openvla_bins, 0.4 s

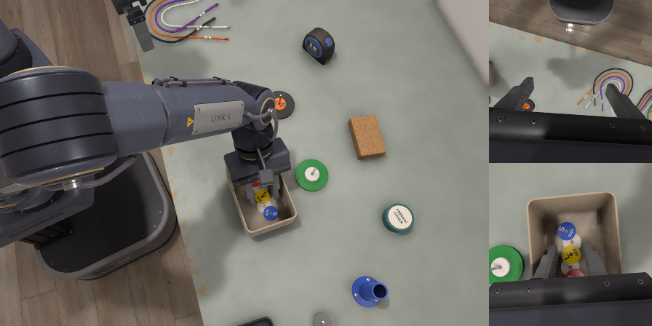R 38 67 736, 15 70 69, -95 31 -11, 38. L -191 -250 636, 0 34 94, -45 -84 30, 110. Camera 738, 0 -34 -94

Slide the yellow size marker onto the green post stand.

128 128 129 128 128 128 58 128 128 128 128 128 128 255
